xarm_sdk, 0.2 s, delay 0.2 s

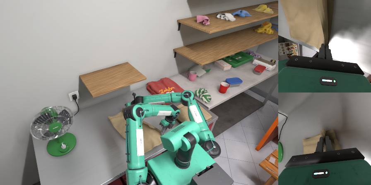R 773 -2 903, 56 37 -74, 7 -91 -40, 8. L 395 -135 915, -3 38 -93, 8 -92 -38, 2. Base. Camera -277 445 1974, 69 -38 -61, -48 -88 1
right.set_servo_cartesian([773.1, -2.4, 902.6, -151.6, -32.2, -11.7])
right.set_gripper_position(64)
left.set_servo_cartesian([395.3, -134.7, 914.7, -157.9, -0.1, 4.7])
left.set_gripper_position(19)
base.move(0.0, 0.0, 0.0)

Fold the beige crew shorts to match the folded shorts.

right.set_servo_cartesian([774.2, -11.4, 889.4, -148.9, -30.6, -12.6])
right.set_gripper_position(63)
left.set_servo_cartesian([395.0, -150.3, 888.7, -156.0, 0.1, 4.7])
left.set_gripper_position(9)
base.move(0.0, -0.1, 0.0)
